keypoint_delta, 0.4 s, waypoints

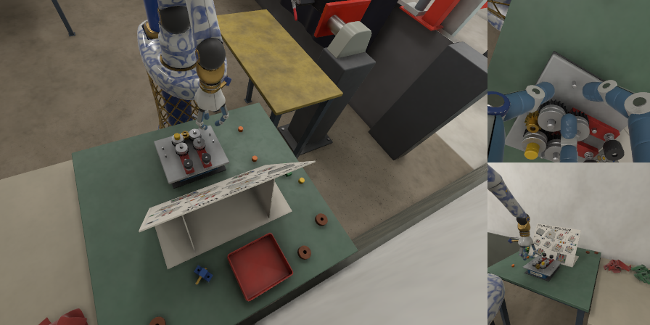R -43 609 523, -1 100 -1, 46 0 -89, 34, tips 0 -25 147, 21 12 147, -22 13 147. Base. Camera 725, 10 85 52, 99 -12 0

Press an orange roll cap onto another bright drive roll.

R617548566504501495500500503t500500499i499500500m500500499 B500500500
